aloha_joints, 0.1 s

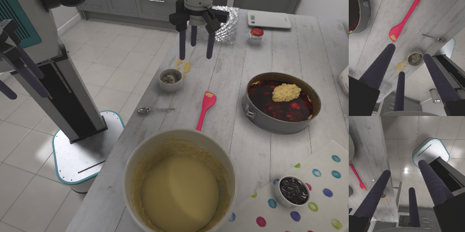R joints 124 19 81 112 93 92 -122, 422 72 240, 1 6 -100, 4 -100 -6, 73. L joints 160 2 -39 112 30 -61 -25, 454 506 212, 0 0 -100, 9 -100 0, 74. Torso joints 735. Camera 881 226 551, -56 26 -79, 46 89 -3
[2.797, 0.035, -0.681, 1.955, 0.528, -1.063, -0.437, 0.64, 2.157, 0.334, 1.408, 1.954, 1.615, 1.611, -2.132, 0.63, 0.735]

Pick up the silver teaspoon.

[2.764, -0.014, -0.663, 2.016, 0.582, -0.993, -0.329, 0.29, 2.071, 0.348, 1.454, 2.028, 1.582, 1.454, -2.076, 0.31, 0.735]
